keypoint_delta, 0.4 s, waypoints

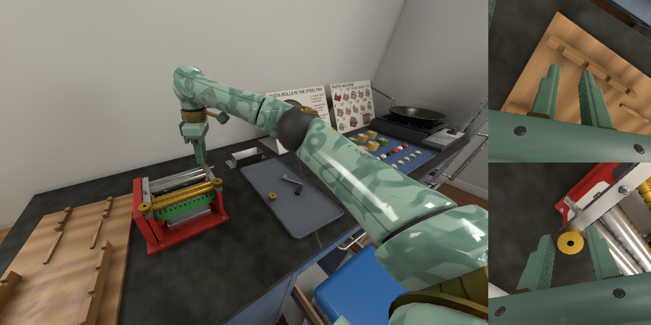R -137 281 444, 0 100 -2, 0 -2 -100, 34. L -448 290 10, -1 100 -1, -70 0 71, 22. Base. Head -29 34. Camera 1350, 0 57 83, 100 0 0

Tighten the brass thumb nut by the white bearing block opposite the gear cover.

R500501500457499479543500522 L500500500 B500500500 E500500
